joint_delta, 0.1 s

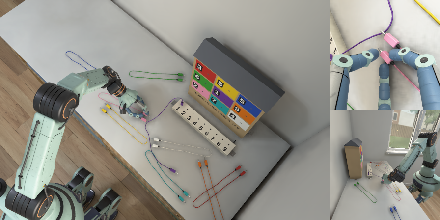R joints -12 35 96 -57 59 -44, 509 -66 17, 9 -69 -72, -7 71 -70, 20, tips 0 -20 147, 15 7 145, -15 7 146. Torso joints 166. Base. Camera 143 -432 1284, 31 21 -92, 58 -81 1

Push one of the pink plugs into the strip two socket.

R501503500498498502495t500506499i497501501m502500501 B500500500
